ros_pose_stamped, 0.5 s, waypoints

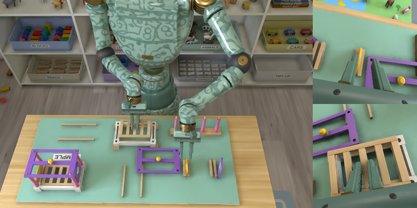R 461 -11 95, 57 8 -82, 13 -99 0, 13. L 587 238 113, 59 6 -80, 10 -99 1, 27. Base. Camera 1188 224 1273, -59 -11 -80, -15 99 -2
right_pose: {position: {x: 0.4612, y: -0.0115, z: 0.0951}, orientation: {x: -0.952, y: -0.063, z: -0.299, w: 0.022}}
right_gripper: {position: 0.0126}
left_pose: {position: {x: 0.5868, y: 0.2384, z: 0.1132}, orientation: {x: -0.948, y: -0.049, z: -0.314, w: 0.013}}
left_gripper: {position: 0.0272}
base: {forward: 0.0000, left: 0.0000, turn_left: 0.000}

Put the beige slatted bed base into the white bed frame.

right_pose: {position: {x: 0.4604, y: -0.0103, z: 0.0809}, orientation: {x: -0.952, y: -0.065, z: -0.297, w: 0.026}}
right_gripper: {position: 0.0005}
left_pose: {position: {x: 0.5870, y: 0.2378, z: 0.1134}, orientation: {x: -0.947, y: -0.049, z: -0.317, w: 0.010}}
base: {forward: 0.0002, left: -0.0003, turn_left: 0.000}
